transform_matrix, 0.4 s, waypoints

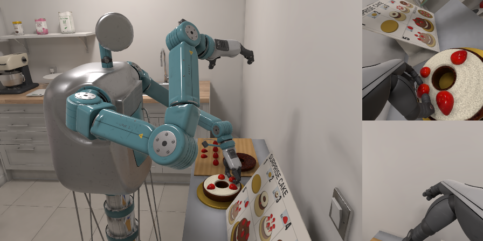R 446 -57 560, 15 77 -62, 98 -4 20, 96, tips 15 -12 123, 21 106 124, 4 106 125. L 478 61 45, 4 0 -100, -46 89 -2, 13, tips 17 -27 106, 18 -66 108, 7 -44 65. Base. Camera 381 -948 716, -10 93 -37, 100 9 -4
right matrix: -0.130 0.980 0.152 0.446 0.635 -0.035 0.771 -0.057 0.761 0.197 -0.618 0.560; gripper: 0.096; thumb: 0.015 -0.012 0.123; index: 0.021 0.106 0.124; middle: 0.004 0.106 0.125
left matrix: -0.889 -0.456 0.038 0.478 -0.456 0.890 0.001 0.061 -0.034 -0.016 -0.999 0.045; gripper: 0.013; thumb: 0.017 -0.027 0.106; index: 0.018 -0.066 0.108; middle: 0.007 -0.044 0.065
base: 0.000 0.000 0.000

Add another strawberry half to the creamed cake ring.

right matrix: -0.130 0.980 0.151 0.446 0.635 -0.035 0.772 -0.057 0.761 0.197 -0.618 0.560
left matrix: -0.889 -0.456 0.040 0.478 -0.456 0.890 0.000 0.062 -0.036 -0.018 -0.999 0.042; gripper: 0.011; thumb: 0.017 -0.028 0.106; index: 0.018 -0.064 0.107; middle: 0.007 -0.044 0.064
